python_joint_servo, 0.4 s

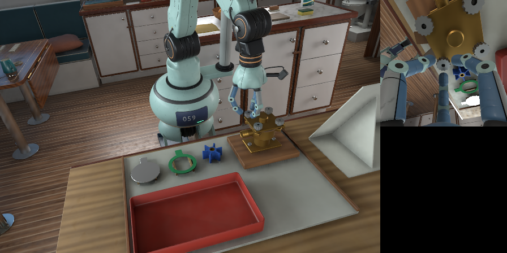R joints -14 9 109 -2 53 68, 409 102 145, 0 1 -100, 60 -80 -1, 32, tips 0 -24 146, 20 12 146, -21 12 147. Torso joints 248. Base. Camera 1074 -208 593, -81 15 -56, 24 97 -8
arm.servo_j([-0.241, 0.166, 1.899, -0.038, 0.923, 1.182])
arm.gripper.move(0.032)
arm.move_thumb(0.000, -0.024, 0.146)
arm.move_index(0.020, 0.012, 0.146)
arm.move_middle(-0.021, 0.012, 0.147)
torso.move(0.248)
base.move(0.000, 0.000, 0.000)

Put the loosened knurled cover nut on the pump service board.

arm.servo_j([-0.241, 0.166, 1.906, -0.040, 0.911, 2.076])
arm.move_index(0.020, 0.012, 0.147)
arm.move_middle(-0.020, 0.012, 0.147)
